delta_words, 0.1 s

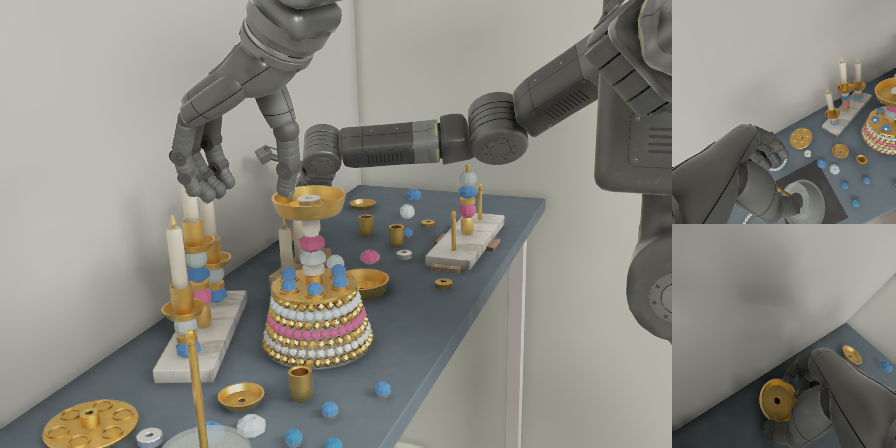R -99 502 1450, -20 98 -1, -6 0 100, 34, tips 15 13 124, 15 80 125, 6 44 72, -10 40 64, -21 39 58. L -84 182 678, 8 98 18, 91 0 -41, 47, tips 15 -16 124, 21 -78 126, 4 -78 125, -12 -78 122, -27 -80 109. Base. Camera 518, -2 32 95, 100 5 0

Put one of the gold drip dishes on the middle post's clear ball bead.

R up 2 close 15t500516498i501485498m500500497r500500497l501500498 L right 0 tipaway 0 open 1t500500500i500500500m500500500r500500500l500500500 B500500500
